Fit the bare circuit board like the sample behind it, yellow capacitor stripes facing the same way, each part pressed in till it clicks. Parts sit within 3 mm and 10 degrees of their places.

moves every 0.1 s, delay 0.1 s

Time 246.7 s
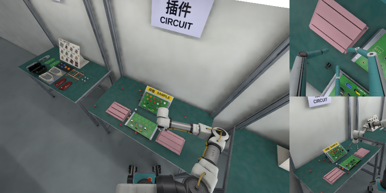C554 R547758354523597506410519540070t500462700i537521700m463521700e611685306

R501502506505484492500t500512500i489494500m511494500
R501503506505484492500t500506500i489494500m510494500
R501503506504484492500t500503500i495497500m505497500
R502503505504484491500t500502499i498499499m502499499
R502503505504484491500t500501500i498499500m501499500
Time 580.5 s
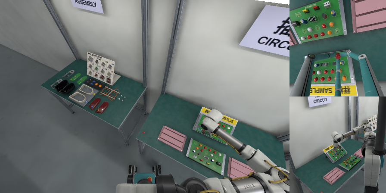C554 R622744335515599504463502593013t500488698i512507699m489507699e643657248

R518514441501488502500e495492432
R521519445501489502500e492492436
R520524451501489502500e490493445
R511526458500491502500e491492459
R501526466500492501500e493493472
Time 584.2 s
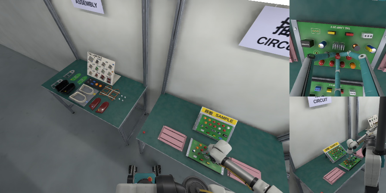C554 R630771302510599509440499580013t500486698i511506698m489506698e642652219

hold
R500505499
R500501499
R500497499e499502495
R500494499
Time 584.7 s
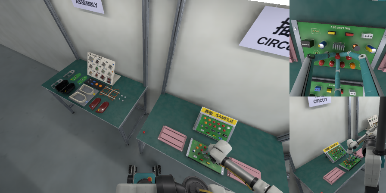C554 R630771302510599509440499580013t500487698i511506698m489506698e642652219

R500494499
R499494500t500522491i469482484
hold
hold
R499497500t500511496i483490493m514490494
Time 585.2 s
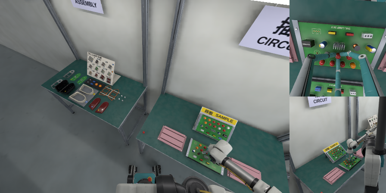C554 R629771301509599508440499580013t500488698i512507699m490508699e640653217

R499498500t500501500i500501500m500500501
R499499500t500499500i501501500m499501500
Rt500499500i501501500m499501500
Rt500499499i501501499m498501499
R499499499t500498500i502502500m498501500
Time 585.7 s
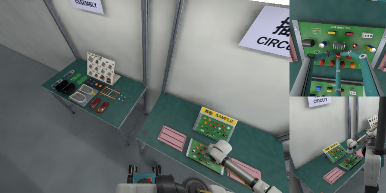C554 R629771302510599509440499580018t500485699i514508699m488509699e641653218

Rt500498500m498501500
hold
Rt500500499
Rt500501500
R498500498
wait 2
R499499499
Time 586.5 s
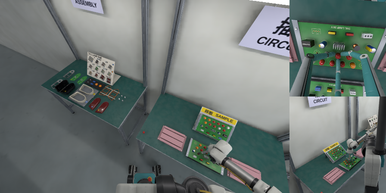C554 R629771301510599509440499580021t500484698i515510699m486510699e641653217

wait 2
R499495499i502499501
R499490499
R499483500t500499500i502500500m499500500
R499478501t500497501i501501500m497501500
R498472509t500496501m497501500
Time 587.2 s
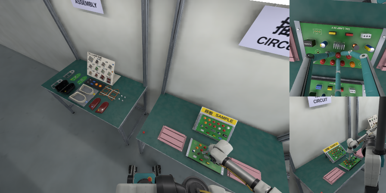C554 R629768301510599509440499580022t500484698i517509700m486510699e640652216

R495469519m497500500
R487472534499500501500t500498500
R477479545499501501500
R464487549499501501500
R455491546499501501500
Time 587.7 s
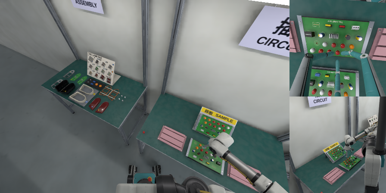C554 R626757312509599509441498580028t500479699i517510700m482510699e642653222

R448493540499501501500
R445494537499501501500
R442495533499501501500
R440496530499501502500
R439497526
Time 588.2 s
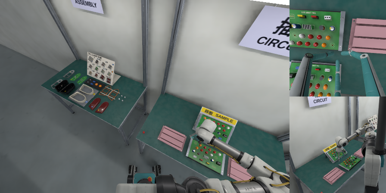C554 R604754330508599507442499581028t500479699i517510700m482510699e643658248

R438498523e488505556
R436498519499501501500e485505556
R435498516e482504555
R434498511499501502500
R434499507
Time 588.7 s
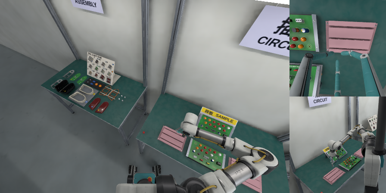C554 R577753339506600505443499582028t500479699i517510700m482510699e637661274

R434500504499501502500
R433500501
R434501497499501502500e469508544
R434501493e465508543
R435502488499501502500e463509540
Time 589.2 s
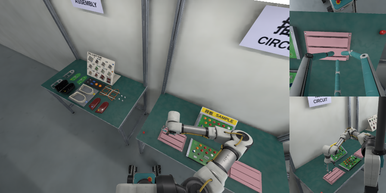C554 R548754341504600504444499583028t500479699i517510700m482510699e624666297

R435503487499501502500e461511538
R435505493499501502500
R436506502499501502500
R438507510499501502500
R441508515499501502500
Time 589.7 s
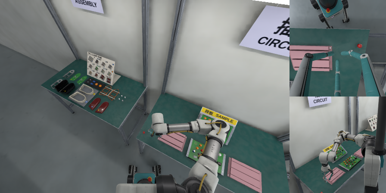C554 R520756338502600502445500584028t500479699i517510700m482510699e605670316

R448511515499501501500
R456512513499501501500e463509518
R470515509e475509510
R483516504e489509503
R494512501e498508499
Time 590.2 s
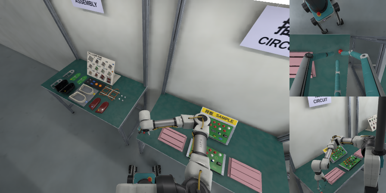C554 R499761344501600500447501585028t500479699i517510700m482510699e587675326

R498506499501500501500e502504498
R499501499
hold
hold
hold
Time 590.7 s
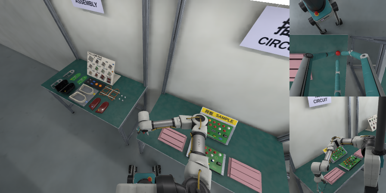C554 R497765345500600500447500585028t500479699i517510700m482510699e585677326

hold
R499507501
R499515503
R499519502
R499517501
R499513499500500500500
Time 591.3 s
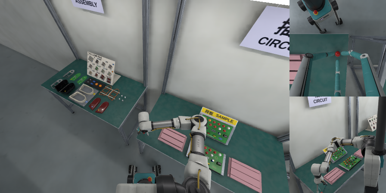C554 R497770345500600500447500585028t500479699i517510700m482510699e585680325

R500510499
R500506499
hold
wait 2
Rt500504500i495498500m504498500
hold
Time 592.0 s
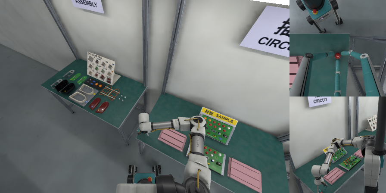C554 R497773345500600500447500585028t500479699i517510700m482510699e584682325

Rt500504500i495497500
Rt500504500i496497500m504498500
Rt500504500i496497500
Rt500499500i499499500m504498500
Rt500511496i485491493m514492494
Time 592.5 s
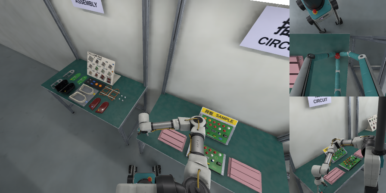C554 R497773345500600500447500585017t500485700i512507700m487508700e584682325

Rt500524490i470482484m529483486
Rt500534484i458477475m539477477
Rt500533485
Rt500531486
Rt500529487i460475476m539476477
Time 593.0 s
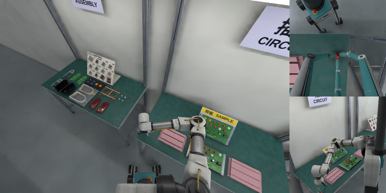C554 R497773345500600500447500585012t500488697i510507699m489507699e584682325

hold
hold
R502490498
R508482496
R524477491
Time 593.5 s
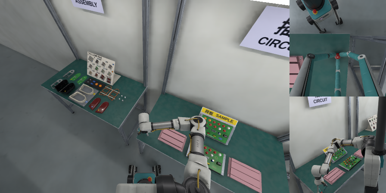C554 R497773345500600500447500585012t500487697i510507699m489507699e585682325

R540479484e543484483
R554482479501500500500e556483473
R560484478
R563487482
R564488489500500500500
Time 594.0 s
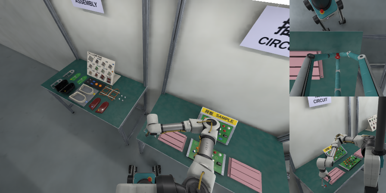C554 R515764339500600501447499585012t500487697i510507699m489507699e603675317

R565490498
R566491504500500500500e547482453
R566492505501500500500e542483451
R567493503e539483448
R567493498
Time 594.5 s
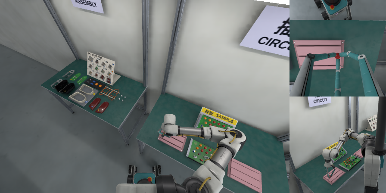C554 R544760338499600502447498585012t500487697i510507699m489507699e625668297

R567494494
R566494489
R566495484t500529488m539475476
R565495480501500500500
R563496476
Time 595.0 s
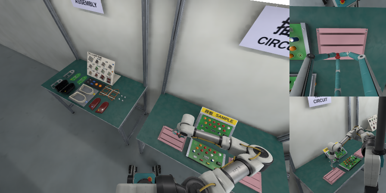C554 R573758336498600502447497585012t500487697i510507699m489507699e638663272

R561496471
R559496467
R557496463
R555497460501500499500e502489433
R552497456501500500500e497490432
